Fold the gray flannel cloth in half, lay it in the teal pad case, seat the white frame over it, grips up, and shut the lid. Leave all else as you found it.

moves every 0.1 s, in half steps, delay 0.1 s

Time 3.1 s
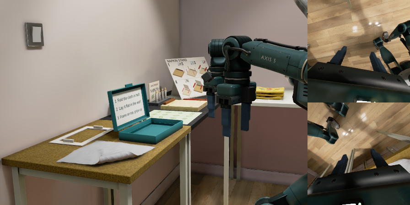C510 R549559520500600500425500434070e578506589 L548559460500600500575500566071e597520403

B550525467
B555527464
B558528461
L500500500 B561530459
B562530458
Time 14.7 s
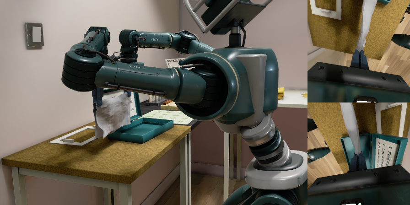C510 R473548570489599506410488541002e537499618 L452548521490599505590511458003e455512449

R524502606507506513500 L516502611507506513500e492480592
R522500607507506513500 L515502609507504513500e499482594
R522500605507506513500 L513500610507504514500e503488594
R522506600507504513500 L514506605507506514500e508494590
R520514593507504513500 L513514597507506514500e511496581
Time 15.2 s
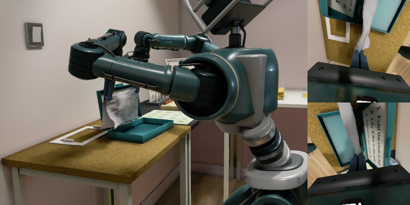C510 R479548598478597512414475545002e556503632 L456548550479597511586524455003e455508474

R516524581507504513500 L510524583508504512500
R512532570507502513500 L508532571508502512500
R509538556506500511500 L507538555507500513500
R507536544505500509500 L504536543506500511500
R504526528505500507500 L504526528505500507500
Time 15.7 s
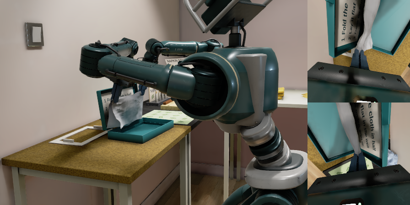C510 R483556617468593517418464545002e569510638 L458556570468593517582536455003e457511489

R502516516504500505500 L502518518503500503500
R501508508 L501508508
hold
hold
R500500500
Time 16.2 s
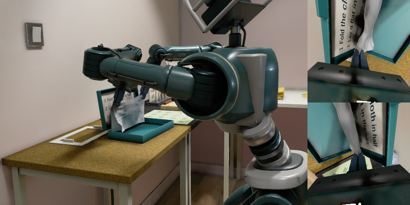C510 R483559620466592519419461544002e571512639 L459559573466592519581539456003e458512491

hold
R500502500 L502502499
R502504499499500498500 L504506499
R507510495497500497500 L507512495499500498500
R514518491496500495500 L512518492496500495500
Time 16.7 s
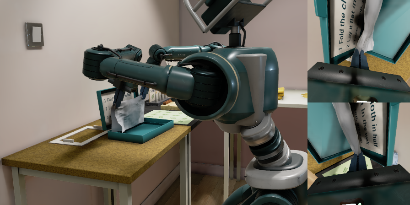C510 R484559620466592519419462544002e571512639 L459560573466592519581538455003e457513491

R521526488495500491500 L519526489495500491500
R528534484493500487500 L529534486493500487500
R536538481491500486500 L534538482491500486500
R540540480490500484500e507506502 L537540479491500486500e497516499
R541542477490500484500e505504502 L539544478490500484500e499520498
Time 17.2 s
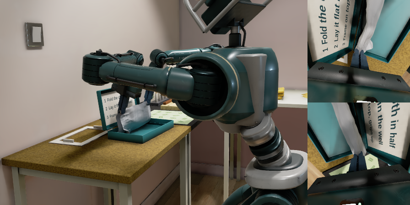C510 R491568616476596513416472546002e573514640 L466568569476596513584528453003e457517491

R539544478492500484500 L539546478492500484500e497520497
R540546480493500486500 L540546480493500486500e498524501
R538546480493500486500 L538544480493500487500
R538544480493502486500 L537544479493500486500
R534540482493500487500 L533542480493500486500
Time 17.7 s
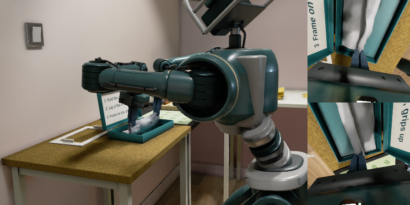C510 R500578611488599507413486547002e574517640 L476579564487599507587515452003e456522490

R528534484494500489500 L528536484493500487500
R523528486495500491500 L521528488495500491500
R516522490495500493500 L516520492495500493500
R511514494496500495500 L511512494496500495500
R506508498499500496518 L506508498499500496518
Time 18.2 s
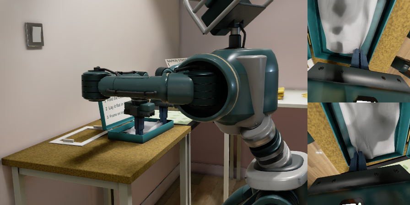C510 R507587607497600501412497548002e574521641 L483588560497600501588503452003e456529490

R504506501 L502504499
L500502500500500500500
hold
hold
hold
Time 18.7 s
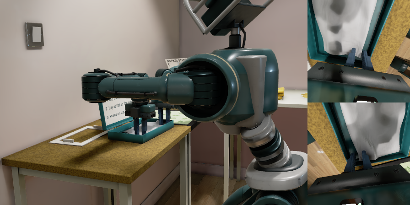C510 R508588607498600501412498548020e574521641 L483589560498600501588502452021e456529490

R498492501 L498490501
R496482501 L497480503
R494468502e499480498 L495468504
R491456505498500501500 L492458503
R494448513494500502500 L484448502502500499500
R499448522491500503540 L476448498505500496530
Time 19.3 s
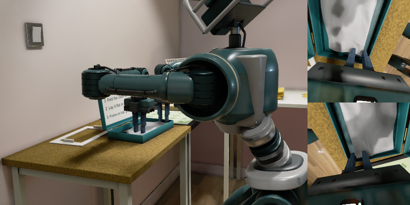C510 R506580608498600500412498548020e575517640 L482581560498600501588502452021e456525489

R506454534484500508540 L467456490509500495500
R511462543479500512540 L458466483512500492540
R519470555471500514540 L450476477514500491537
R524474562467500516540 L444484473518500490538
R526476563465500516540 L441486472518500490500e489508427
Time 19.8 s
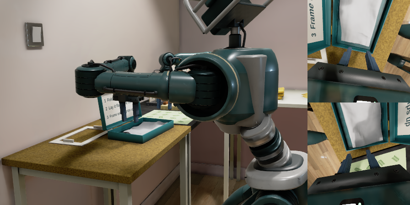C510 R509570617490598484412499548049e588519641 L472572557504599510588501452047e453524479

R525476559468500518540 L437486471518500490500
R520480550473500514540 L430488476519498489500
R516486539480500509534 L421494479519496489500
R509492525487500507500 L408498486519492489500
R505496515493500505500 L399502491518490492500
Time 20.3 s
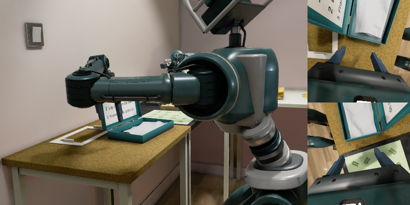C510 R515565631477588459413500548094e600523640 L455568551514595527588500453076e451528462

L395506497518490492500
L392510500518490492500
L397520508514492493500e500512523
L407530520511492496500
L425538528
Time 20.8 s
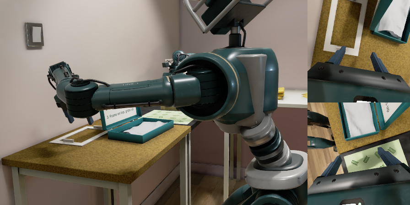C510 R515564633476586456413500548110e601524640 L425572550519588544592499461076e451534463

L439540532504498501500
L459532529
L476524521
L489512512
hold
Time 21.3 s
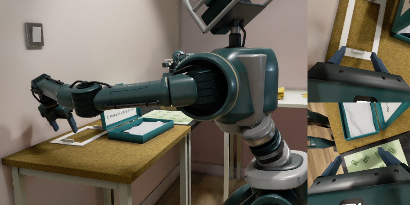C510 R515564633476586456413500548110e601524640 L413580556519587546593500463076e452536475

hold
hold
hold
R496502489501500497491
R490504476503500497500
R480508456507498495500
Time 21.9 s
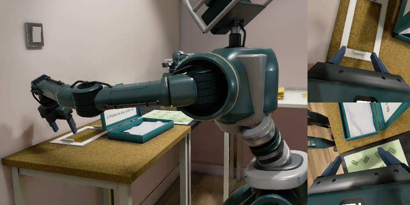C510 R515564632476587456413500549107e601524640 L412580557518587546593500463076e453536476

R474512439511498494491
R468516422514500493500e463484504
R463518413518500492491
R462518409518500492500
R461518406516500490491
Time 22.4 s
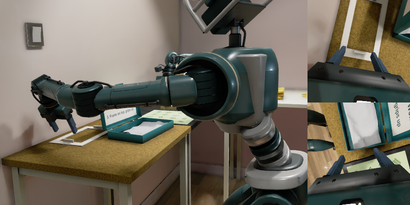C510 R507568613483593468412500548083e588520641 L412580557518587546593500463076e453536476

R461518406516500490500
R461518408518500490491e400472486
R462518409518500492500e394468476
R460518410516500492491
R460522410516500492500
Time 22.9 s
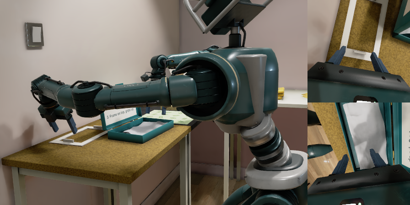C510 R496573588491598483412500548062e561513636 L412580557518587546593500463076e453536476

R463528413516500490491
R467536418516500490500
R472540431514500493491
R478540448511500496500
R484534465506500498491e455506463
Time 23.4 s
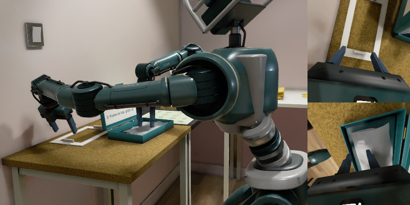C510 R488581569499600497412501548040e538512624 L412580557518587546593500463076e453536476

R490528478
R492532488499500503491
R492532490
R487532494498500505491
hold
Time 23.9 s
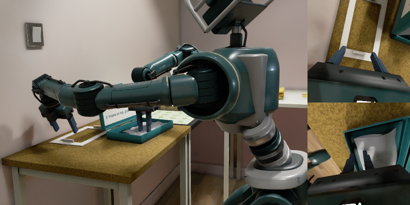C510 R487583564504600500412503547022e533512619 L413580557518587546593501463076e453536476

R482530496499502509492
hold
R478530497500502511493
hold
R483532500499502509495
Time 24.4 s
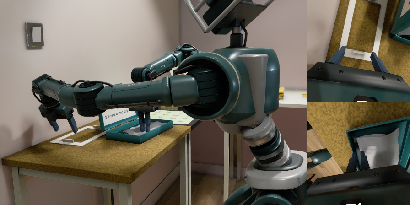C510 R487583564504600500412504547012e532512619 L413580557518587546593501463076e453536476

hold
R480532503499502509497
hold
R478532503500502511497
R480522505
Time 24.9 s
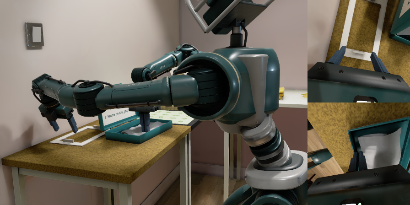C510 R488583563505600499412504547004e532512619 L413579557518587546593501463076e453536476

R493508509
R493494509
R492484507
R495482504
R498488501501500502500
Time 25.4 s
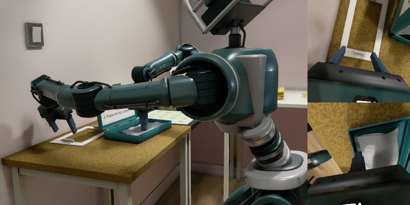C510 R486581564501600499412501548000e534511620 L412580557518587546593500463076e452536476

hold
hold
R497502499
R489508498501502502500
R478516497501504502500
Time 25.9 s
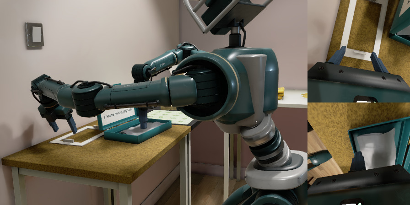C510 R486580564500600500412500548000e534510620 L412580557518587546593500463076e453536476

R475524496
R477530495500502500500
R486528496
R493522498
L500500500
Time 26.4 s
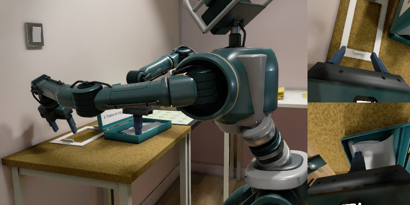C510 R481586563500600500413500550000e530514617 L412580557518587546593500463076e453536476

R497504499
hold
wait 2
R503508501502502499500
R503514501
R500512500
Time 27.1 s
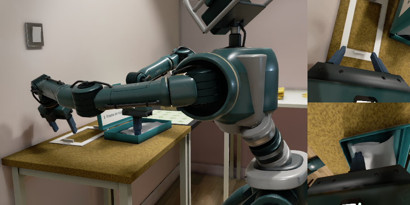C510 R481588563500600501414500550000e529515616 L412580557518587546593500463076e453536476

R500508500
hold
hold
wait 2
R499504498
R498504494
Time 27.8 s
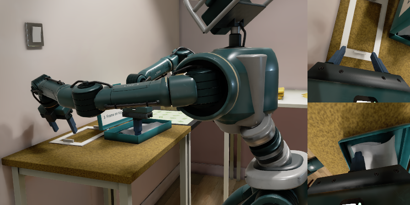C510 R481589563500600501414499551000e529516616 L412580557518587546593500463076e453536476

R498504488
R498504488
R499502490
R499502492
hold
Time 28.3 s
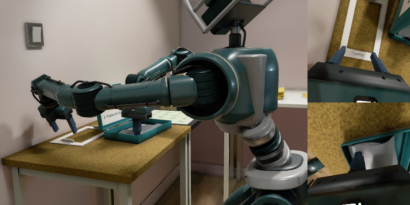C510 R480589560500600501414499551000e527516615 L412580557518587546593500463076e453536476

hold
hold
R501496502
R501486504
R505468513496500501500
R509454525494500502500
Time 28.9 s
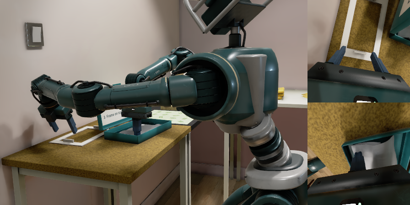C510 R480588560500600501414500551000e528515615 L412580557518587546593500463076e453536476

R517448543491500503500 L502500499
R524448557489500506540 L503502497499498498490
R534454573486500507540 L507506495
R539464586484500508540 L511508494500500500486
R543474593482500510540 L509516497
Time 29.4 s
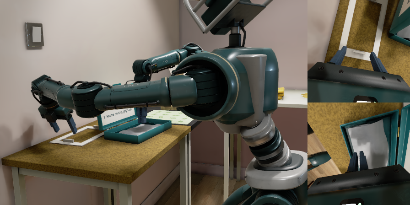C510 R486574575494599490414500551016e549512631 L413581556519587546593500464063e452537474

R544482595482500510540e618518552 L509524501500500500500
R546486596484500508540e616522540 L506530504
R546486596484500508540e609524527 L502530506
R544488597482500510540e610526519 L501524504
R544486597482500510540e596526509 L501516504500500500474
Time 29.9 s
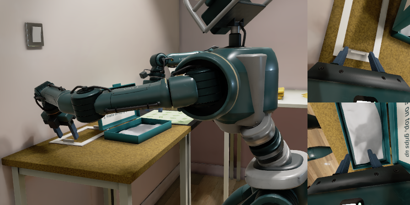C510 R499569601485596474414500550061e580519641 L415587557518587546593500463062e453540474

R545486599482500510540e587520501 L501508502
R544486595484500510535
R540488584486500509500
R534488573487500507500
R525492553491500503500
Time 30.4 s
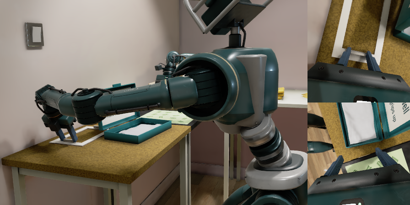C510 R509566623477589461414500551102e596523641 L415589557518587546593500463046e453541474

R516496535494500502500 L500500500
R508498516496500501500
hold
hold
hold
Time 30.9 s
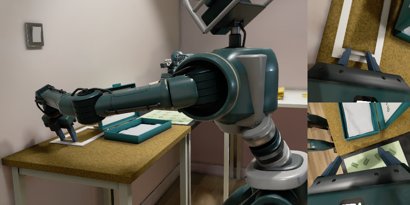C510 R513565631475586456414501551110e600524640 L415589557518587546593500463046e453541474

L498494501
L496488499
L489478493
L485474482
L475474458
L467476437e495484461
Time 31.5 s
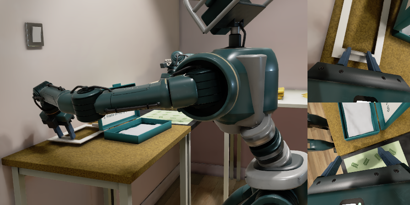C510 R513565631475586456414501551110e600524640 L413584555518587546593500463046e452539472

L464480421e494484453
L464482415e497488450
L462484409
L461482412
L463482418
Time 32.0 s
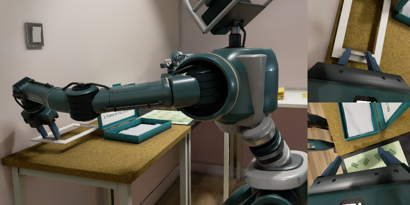C510 R513565631475586456414501551110e600524640 L403579533518587546593500463046e452535461

L465484423
L475490441
L484494461
L492496482
hold
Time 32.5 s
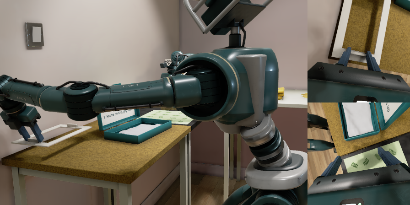C510 R513565631475586456414501551110e600524640 L396576518518587546593500463046e452534457

hold
hold
hold
hold
L511496494
L522494484
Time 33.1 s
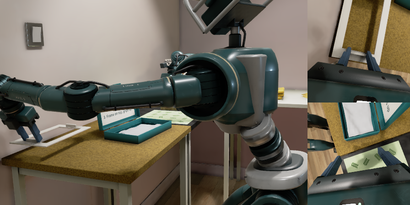C510 R513565631475586456414501551110e600524640 L396576517518587546593500463046e452534457

L538488470502500499500e513498428
L556484461
L575480455502506499500
L588482450501512497500
L595484452501514497500
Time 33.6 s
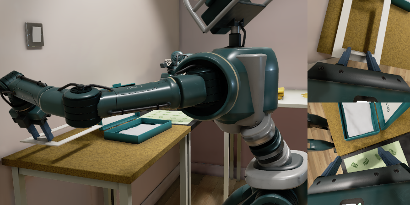C510 R513565631475586456414501551110e600524640 L410573508519587546592500461046e456534438

L597490462501516497500
L597492481502514499500
L594494501502510499500
L586496529499506498500e512492481
L579498555499504498500
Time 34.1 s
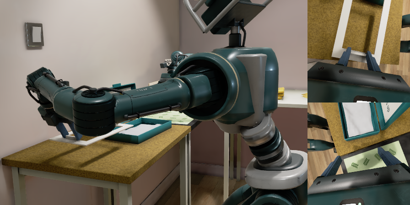C510 R513565631475586456414501551110e600524640 L438570504524587544587500451046e466533419

L566498574
L559500585
L554500593
L550500595e466504565
L548500595e466500573
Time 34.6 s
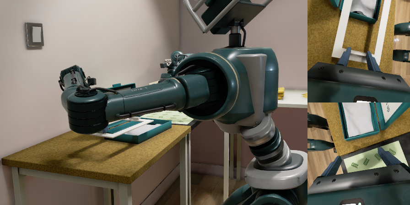C510 R513565631475586456414501551110e600524640 L453571526525587543587500450046e459535431

L549500597e470502576
L549500597e473506581
L548502594504500501500e478502584
L544506590507500502500
L538510584510500503500
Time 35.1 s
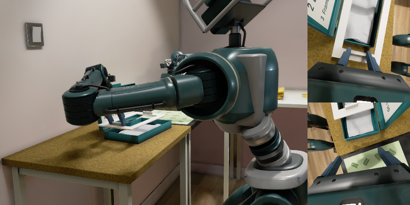C510 R513565631475586456414501551110e600524640 L465571549524586544587501450046e453535449

L527514571510500503500
L519518553508500504500
L509518531
L503516514
hold
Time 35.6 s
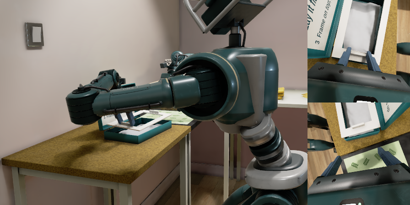C510 R513565631475586456414501551110e600524640 L471575563522584549587506451046e452538462

L500502500
hold
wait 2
L496500501
L492502501500502500500
L490504501
